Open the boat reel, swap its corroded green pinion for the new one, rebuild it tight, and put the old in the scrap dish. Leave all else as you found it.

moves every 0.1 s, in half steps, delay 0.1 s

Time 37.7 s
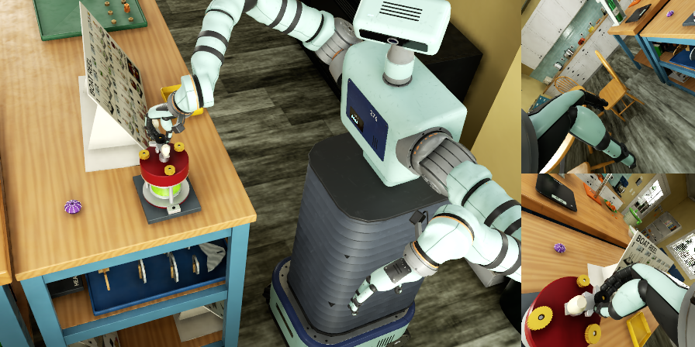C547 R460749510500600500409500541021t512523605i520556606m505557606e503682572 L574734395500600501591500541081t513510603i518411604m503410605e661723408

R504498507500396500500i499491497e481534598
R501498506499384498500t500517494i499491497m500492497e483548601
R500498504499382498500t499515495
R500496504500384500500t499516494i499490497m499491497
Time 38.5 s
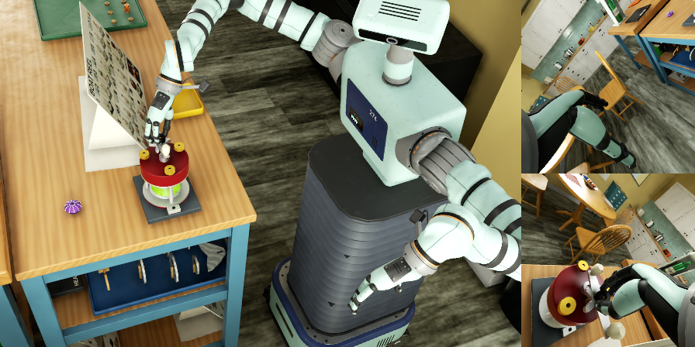C547 R460749511500600501467501406016t514527604i521555605m505556605e497703598 L574734395500600500591500541081t513510603i518411604m503410605e661723408

R499496503496416500500t500499500i499500500m501500500
R501498502497468499500i500501500m500501500
R501498502499530498500t499499500i500501500m500502500
R502496504500576500500t499499500i500502500m500503500e516456530
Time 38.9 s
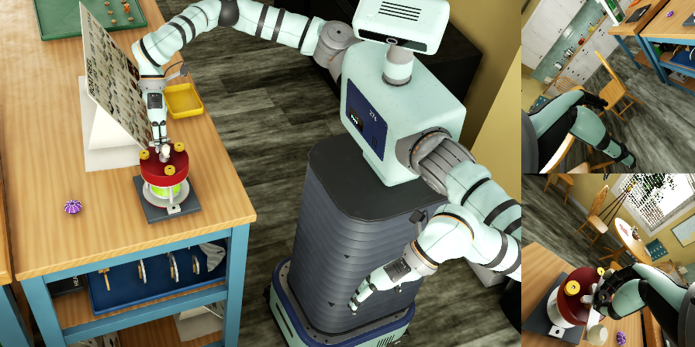C547 R459749511500600500506500400020t515524604i520556605m505557605e495707596 L574734395500600500591500541081t513510603i518411604m503410605e661723408

R504496503500602500500t499498500i500502500
R504496503500610500500
R503498501500612500500m500499500
R502498499500614500500
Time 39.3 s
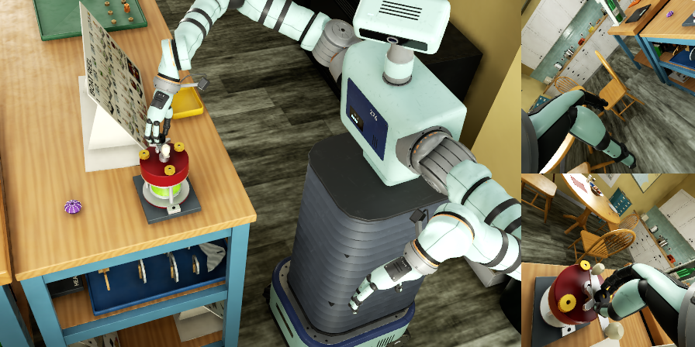C547 R460749511501600501436501423024t514523604i521559605m505560605e499693597 L574734395500600500591500541081t513510603i518411604m503410605e661723408

R502496499499616503500
R500496500501618502500
R500494500501618502500t499499500i499499500e517454385
R501494502501604502500
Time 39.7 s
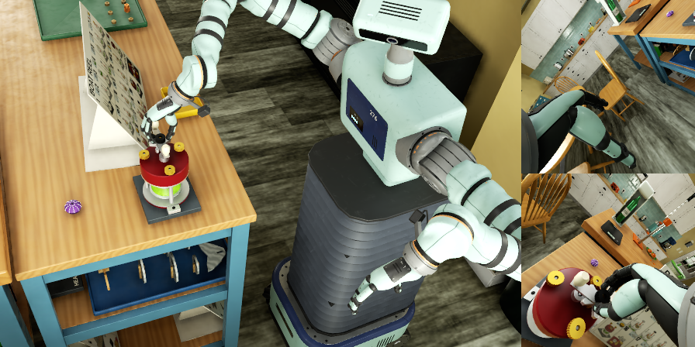C547 R460749511501600499400501502023t513523604i521559605m505558605e502682578 L574734395500600500591500541081t513510603i518411604m503410605e661723408

R503494501503584501500t500507498i499496499m500497499
R503496501503554501500t500502500i500497500m500498500
R501498502503522501500t500505499
Rt502514496i499494498m500494498
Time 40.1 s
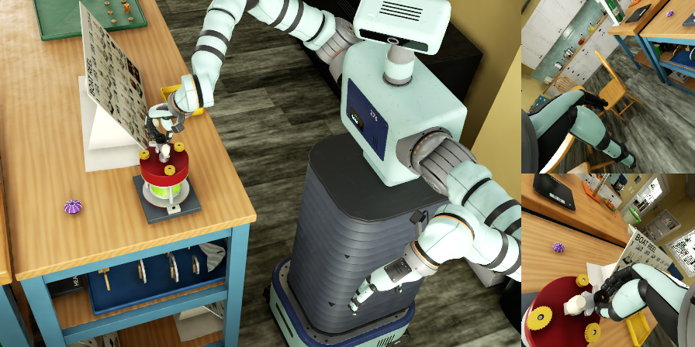C547 R460748510499600500415500552020t512524604i520557605m505557605e505679565 L574734395500600500591500541081t513510603i518411604m503410605e661723408

R502498504500500500500t504524491i499489497m500490496
Rt504525490i498489496m500490496
Rt504525490i498487496m500490496
R499498503500482500500t504523491i498488496
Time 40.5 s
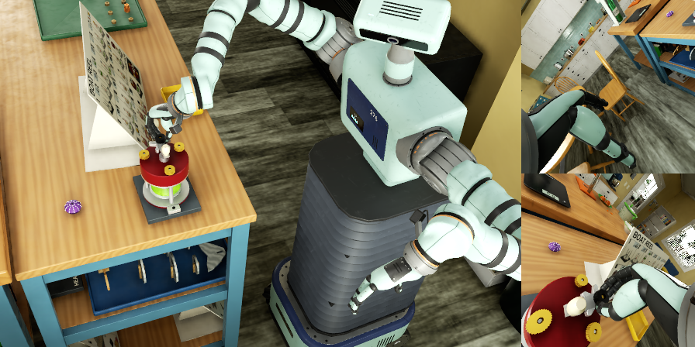C547 R460748510499600500415499553016t512526603i520555605m505554604e505679565 L574734395500600500591500541081t513510603i518411604m503410605e661723408

R499498503499454498500t504522492m499491497
R499498503499424498500t504521492i499489497m499492497
R501498502499398498500t504520493i499490497
R502498504500386500500t503517494i499491498m500494498
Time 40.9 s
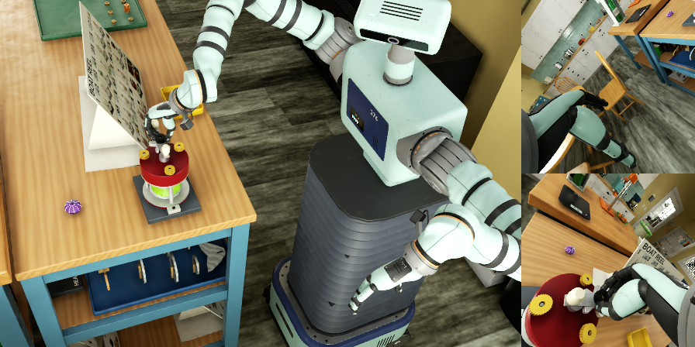C547 R460748510500600500401500512016t512526604i520555605m505554604e501684581 L574734395500600500591500541081t513510603i518411604m503410605e661723408

R502498504500382500500t502515495i499492498m500495498e489548596
R501498502499384498500t501513496i499493498m501496499
R501498502497386499500t501511497m501497499
R501498502497388499500
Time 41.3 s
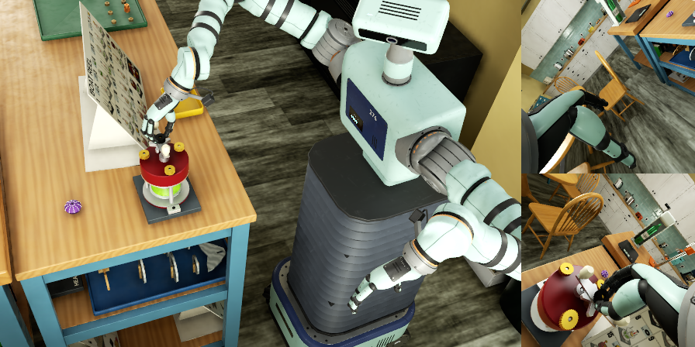C547 R460748511501600501428501431017t513526604i520556605m505555605e499695598 L574734395500600500591500541081t513510603i518411604m503410605e661723408

R501498502499386498500
R503498501497394499500t500506498i500496499m500498499
R503498501497414499500t499500500i500499500m500499500
Rt500499500i500501500m500501500
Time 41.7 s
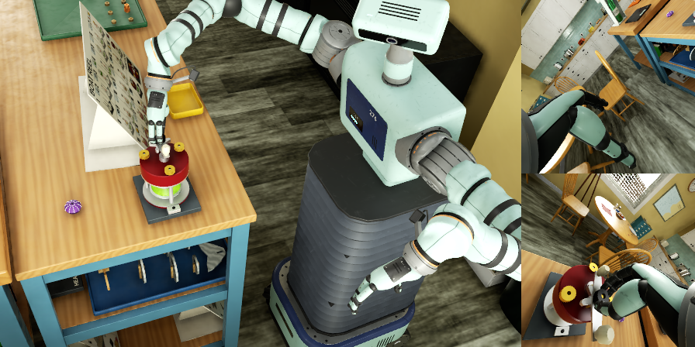C547 R459748511500600500501500400018t513526604i520557605m505555605e495707595 L574734395500600500591500541081t513510603i518411604m503410605e661723408

R505498502500518500500t500498500i500502500m500502500
R505498504500568500500t500498500i500502500m500503500
R505498504500598500500i500502500e520440526 Le497496499
R504496503500610500500m500501500
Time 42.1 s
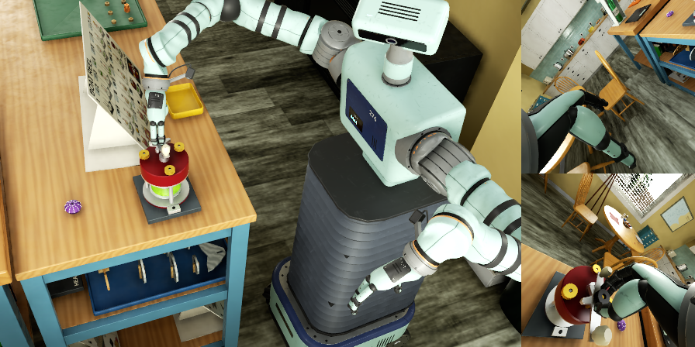C547 R459749511500600501477501403023t513523604i520559605m505558605e498701599 L574734395500600500591500541081t513510603i518411604m503410605e661723409

R503496501500612500500
R502498499498612501500
R502498499499614503500i500499500
R502496499501618502500
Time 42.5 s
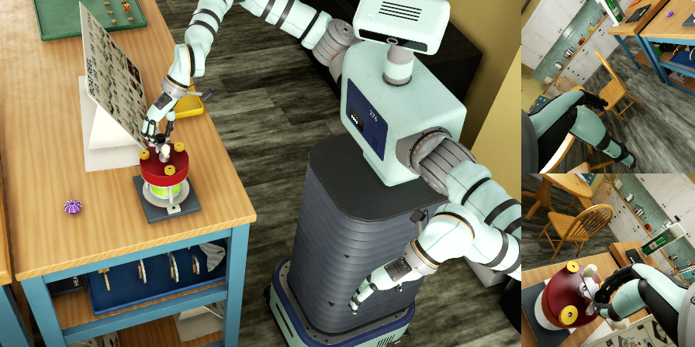C547 R460749511501600499411501454024t513523604i520559605m505559605e500687590 L574734395500600500591500541081t513510603i518411604m503410605e661723408

R500494500501618502500e518450383
R500494500503608501500t500502500i500496500m500496500
R501494502503590501500t500504500i500498500m500498500
R502496504503548501500t501511498i499495499m500495499
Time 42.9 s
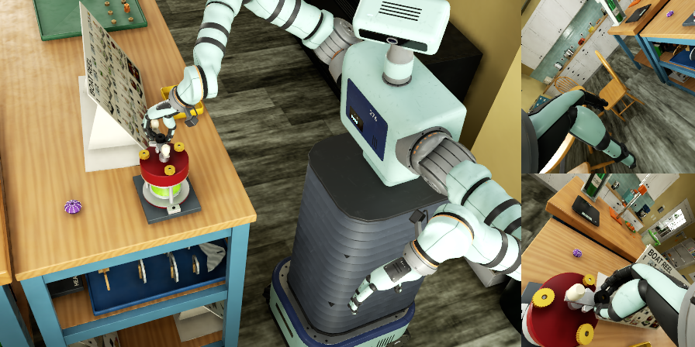C547 R460748510500600499406501535022t513523604i520557605m505557605e505679568 L574734395500600500591500541081t513510603i518411604m503410605e661723409

R502496504503488501500t502518494i499492497m500492497
R503498505500436500500t502519493i499490497m499491496
R501498506499404498500t502520493i499489497m499490496
R500498504500388500500
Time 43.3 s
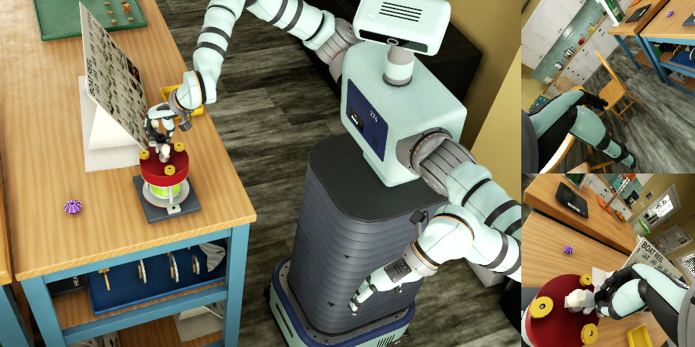C547 R460749510500600500401500516017t513527604i520556605m505556604e502682579 L574734395500600500591500541081t513510603i518411604m503410605e661723409

R500496504500382500500t501518493
R500496504500384500500e490552580
R500498504498386501500
R500496504497386499500t500516494i498491497m501492497
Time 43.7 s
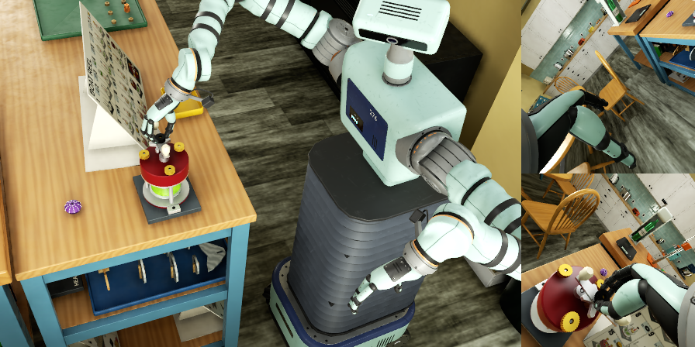C547 R460749511500600501425501434016t514527604i520555605m504555604e499693597 L574734395500600500591500541081t513510603i518411604m503410605e661723409

R499496503499386498500
R499496503497390499500t500510497i499495498m500495498
R501496502497408499500t500502500i500499500m499499500
R501496502497446499500t500499500i500501500m499501500
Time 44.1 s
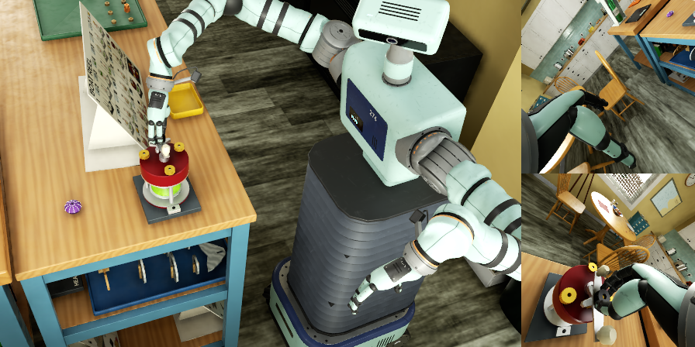C547 R459748511500600501489501401017t514527604i520556605m505556605e496704597 L574734395500600500591500541081t513510603i518411604m503410605e661723409

R501496502498504501500t500499500i500501500m500502500
R504498503500558500500t500499500i500502500m500502500e513466525
R504498503500594500500t500499500m500502500
R504496503500610500500i500501500m500501500
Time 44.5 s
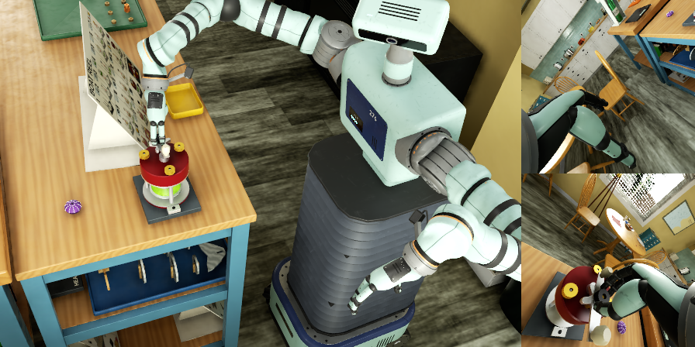C547 R459748511500600501481501402021t514524604i521558605m504558605e498700599 L574734395500600500591500541081t513510603i518411604m503410605e662722409

R504498500500612500500t500499499m500499500
R502498499498612501500m500499500
R502498499499614503500
R500496500501616502500i500499500
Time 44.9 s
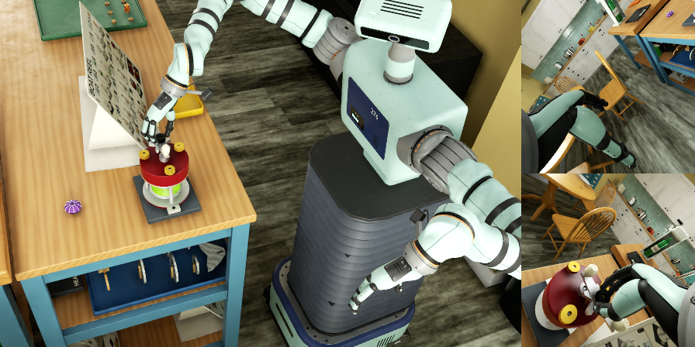C547 R460749511501600500413501450023t514523603i521559605m504558605e501687591 L574734395500600500591500541081t513510603i518411604m503410605e661722409

R500494500501618502500t499498501m501501500e519450384
R503494501503612501500t499500501i499497500m501497500
R503494501503592501500t499502501i499496500m501496500
R503494501501558502500t499503500i500496500
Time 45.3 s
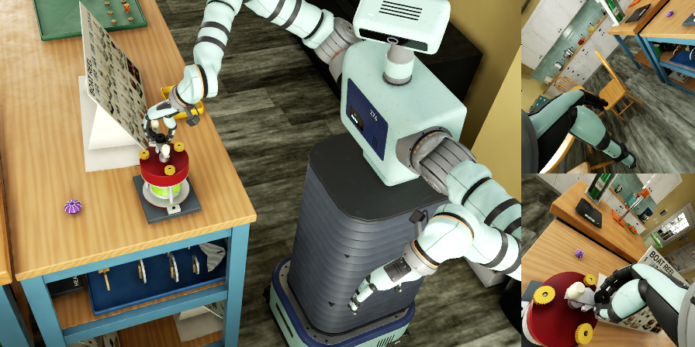C547 R460748510500600499405501532022t513522604i520557605m505557605e505678568 L574734395500600500591500541081t513510603i518411604m503410605e661723409

R502496504501500502500t500504500i500499500m500499500
R501498506502446499500t501511497i499496499m500495498
R502498508502410499500t502518493i498492497m500491496
R503498505499390498500t501520493i499491497
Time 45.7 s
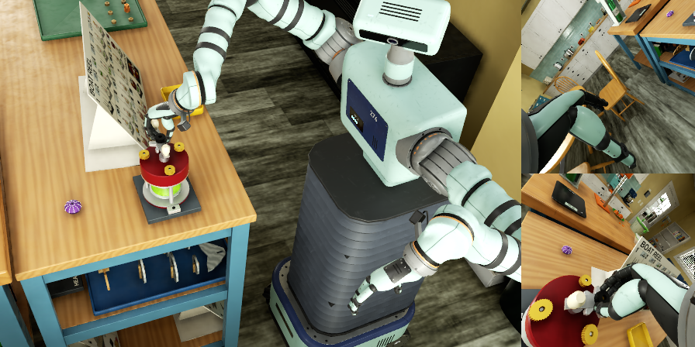C547 R460748510500600500402500520018t514525604i520555605m505555605e503680577 L574734395500600500591500541081t513510603i518411604m503410605e661723409

R500498504499382498500t500519493i499489497m500490496e482550604
R501498506500382500500
R500496504498386501500
R500498504497388499500
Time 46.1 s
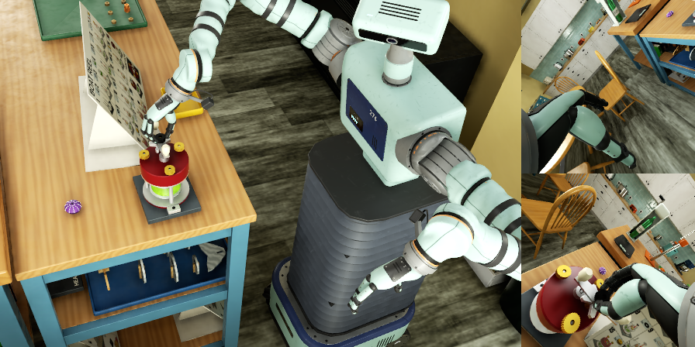C547 R460748511501600501422501438016t514526604i520555605m506555605e500692596 L574734395500600500591500541081t513510603i518411604m503410605e661723409

R498498505497386499500
R497496504497388499500
R499492503497404499500
R499490503497426499500
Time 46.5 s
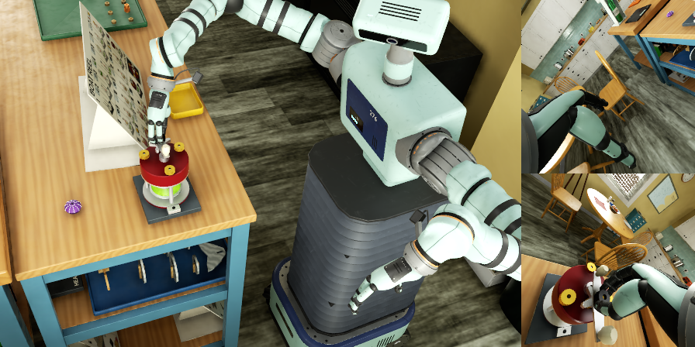C547 R460748511500600501494501400016t513526604i521554605m506555605e496705595 L574734395500600500591500541081t513510603i518411604m503410605e661723409

R501492502497460499500
hold
R502496504500498500500t500515495i498492498m499491497
Rt500512496i499494498m499492497
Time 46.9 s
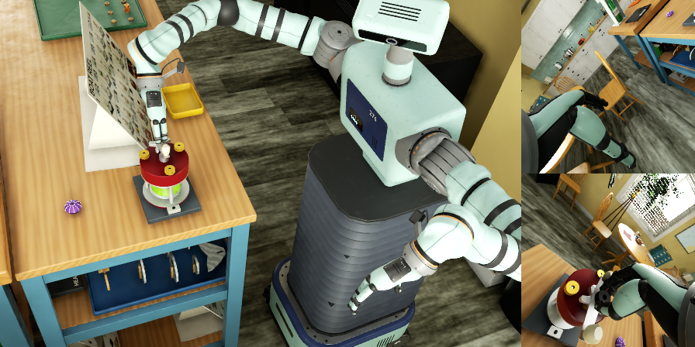C547 R459747511500600500519500402016t513526604i520554605m506555605e494707592 L574734395500600500591500541081t513510603i518411604m503410605e661723409

R501498502
hold
hold
R502478504
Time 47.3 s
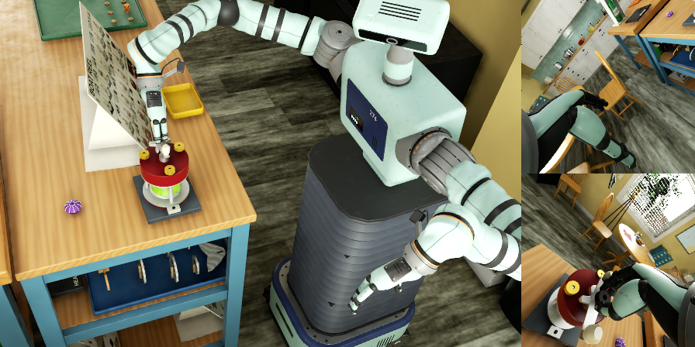C547 R459747511500600500519500402017t513525604i521554605m505555605e494708592 L574734395500600500591500541081t513510603i518411604m503410605e661723409

R502446504e505470493
R524436517500504500500
R561448538500510500500
R587470559500516500500t502514496
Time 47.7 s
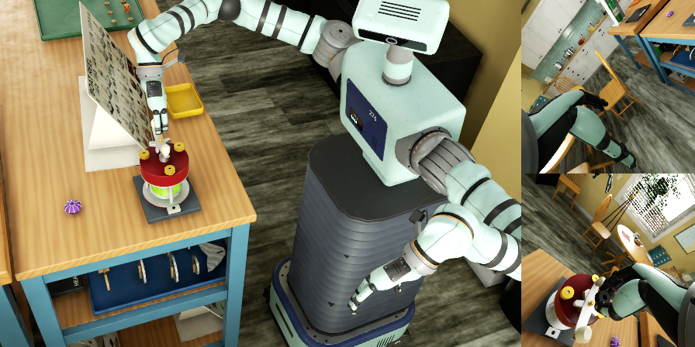C547 R463737513500600500517500401017t513525604i521554605m505555605e498700599 L574734395500600500591500541081t513510603i518411604m503410605e661723409

R599492566500518500500t502516495i498492498m500491497
R596524563500518500500t502518494i498491497m500490496
R585556555501520497500t502519493m500489496
R564584541501520497500
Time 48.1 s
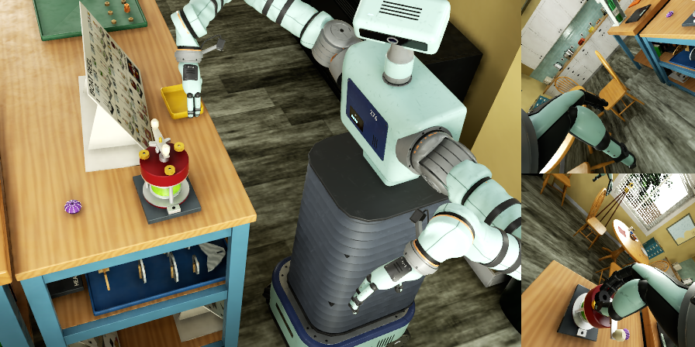C547 R483739526499600500503500400016t513525604i520554605m506555605e508698619 L574734395500600500591500541081t513510603i518411604m503410605e661723409

R541606526501518497500e515522533
R527614517499518498500e503526514
R523616515499518498500e495530503
R520610512500516500500e488536499
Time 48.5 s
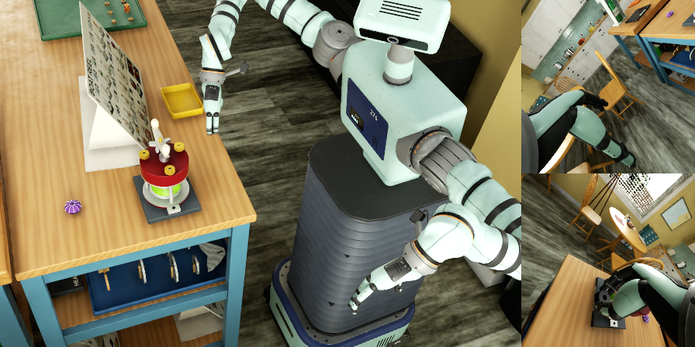C547 R492763531500600500488500401016t513525604i520554605m506555605e509704624 L574734395500600500591500541081t513510603i518411604m503410605e661723408

R514596511500514500500
R512582510500508500500
R507572505
R504558503
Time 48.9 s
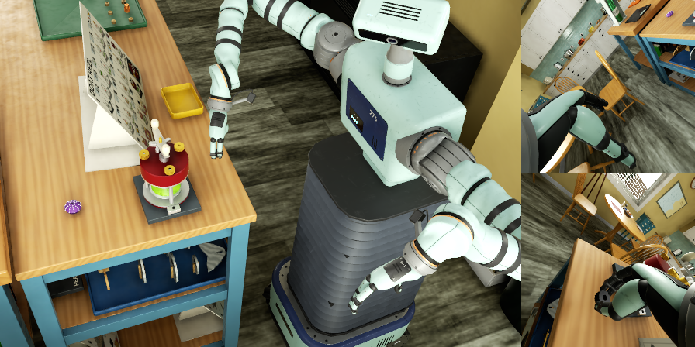C547 R495785533501600500479500402016t513525604i520554605m506555605e506713623 L574734395500600500591500541081t513510603i518411604m503410605e661723408

R501542502t502517494i499492498m499490496
R501524502t502515495i499493498m499491496
Rt502512496i499495498m499493497
R501498502501502502500t501506499i499497499m500496499
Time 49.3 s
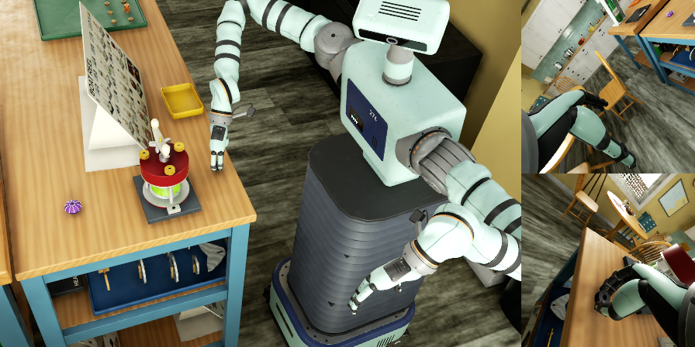C547 R495793533501600500480500402016t513525604i520554605m505555605e505717622 L574734395500600500591500541081t513510603i518411604m503410605e661723409

R501498502500504500500t499500500i499500500m501500500
Rt499499500i500501500m501501500
Ri500502500m500502500
Rt500499500i500502500m500503500
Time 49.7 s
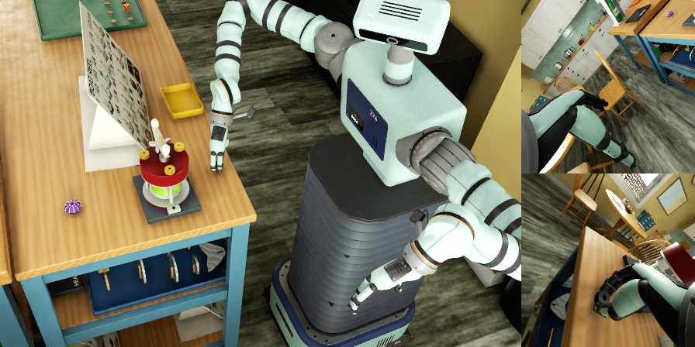C547 R495793533501600500478500402020t513523604i520555605m506556605e505717622 L574734395500600500591500541081t513510603i518411604m503410605e661723408

Rt500497500i500503500m500504500
Rt500495500i500505500m500505500
R503494501i500504500m500503500
R503472501
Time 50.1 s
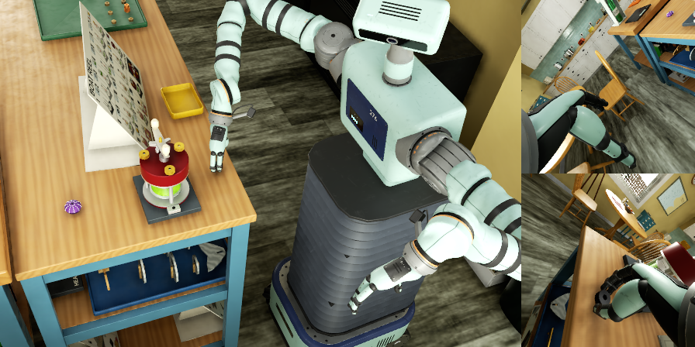C547 R495793533501600500478500402028t513520604i520559605m506561605e505717622 L574734395500600500591500541081t513510603i518411604m503410605e661723408

R501442502m499499500
R496412500500510500500
R490390498500524500500
R487380498500532500500
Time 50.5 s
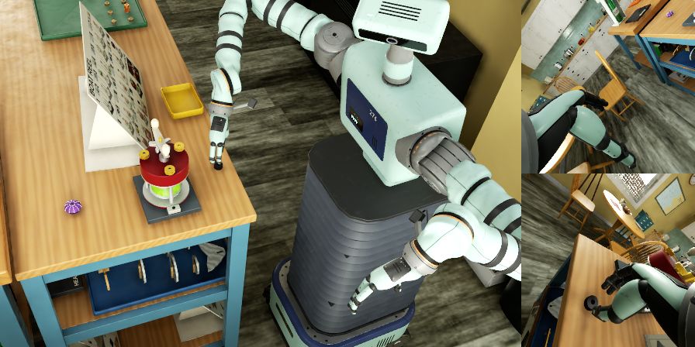C547 R494778533501600500472500404030t513518604i520561605m505561605e509708624 L574734395500600500591500541081t513510603i518411604m503410605e661723409

R484378495500536500500
R481380494500538500500e512446494
R479380495500540500500
R466386491500542500500
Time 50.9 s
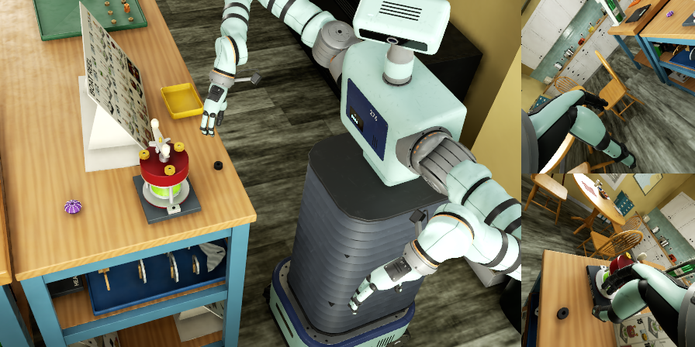C547 R490752532500600500446500416030t513518604i520561605m505560605e512696624 L574734395500600500591500541081t513510603i518411604m503410605e661723409

R448398486500546500500
R422426480501546502500
R400458473501544502500
R398482472498540501500
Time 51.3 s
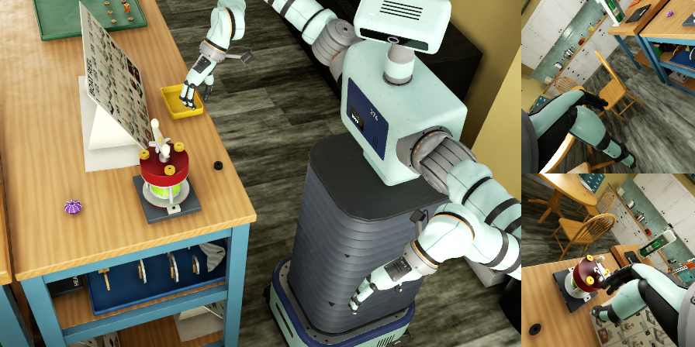C547 R476732528501600500421501439030t513518604i520561605m505560605e507690613 L574734395500600500591500541081t513510603i518411604m503410605e661723409

R404496475499534503500
R425516482502524504500
R452534489501516502500
R473538496499510503500
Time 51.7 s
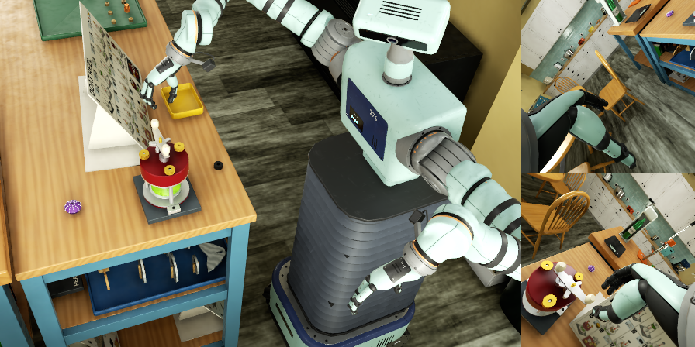C547 R458732523501600500410501457030t513518604i520561605m505560605e503691604 L574734395500600500591500541081t513510603i518411604m503410605e661723409

R491536500
R499524503e497506499
R502510504
hold
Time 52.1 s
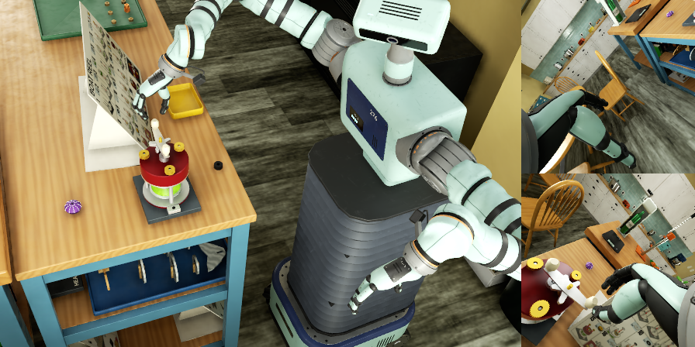C547 R455740522500600500408500461030t513518604i520561605m505560605e501693602 L574734395500600500591500541081t513510603i518411604m503410605e661723409

hold
hold
R502518504
R504536503
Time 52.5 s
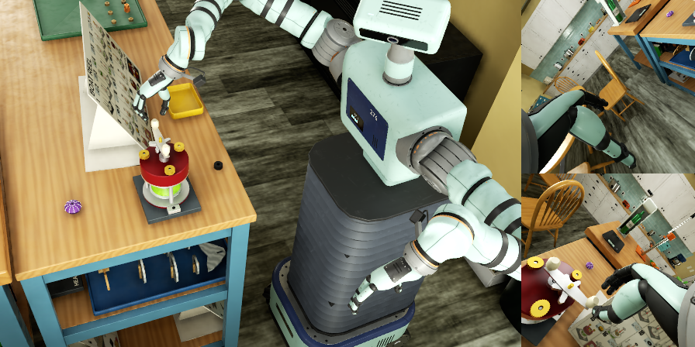C547 R455742522500600500408500461030t513518604i520561605m505560605e501694602 L574734395500600500591500541081t513510603i518411604m503410605e661723409

R504538503
R502530504t500502500i500498500m500498500
R502520504t500508500i500493500m500492500
R503510501t500511500i500489500m500488500
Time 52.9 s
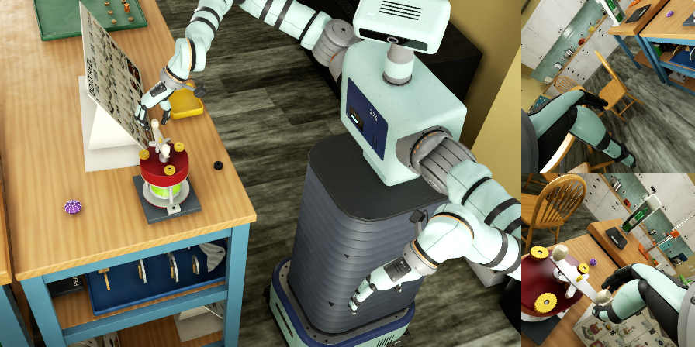C547 R455749522500600500408500461026t513520604i520559605m505558605e500697602 L574734395500600500591500541081t513510603i518411604m503410605e661723409

Rt500508500m500492500
Rt500504499i500499500m500499499
Rt500498500i500499500m500498500
Rt500503499i499498499m500497499
